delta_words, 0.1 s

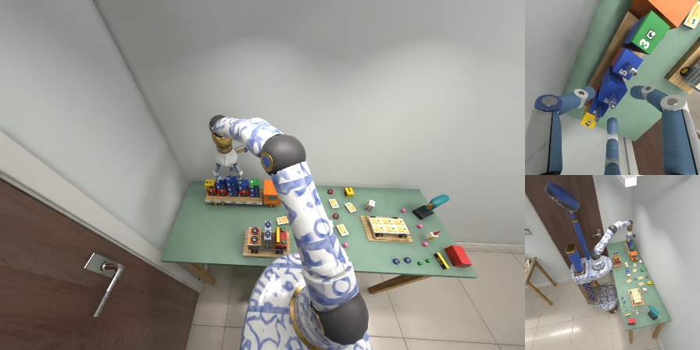R -145 595 523, 0 100 -2, -2 -2 -100, 59, tips 0 -37 146, 33 19 146, -33 18 146. Base. Camera 800, 0 75 66, 100 0 0

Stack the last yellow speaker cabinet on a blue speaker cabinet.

R right 13 up 32 near 2 tipnear 1 cw 4 close 1t500500500i500500500m500500500 B500500500
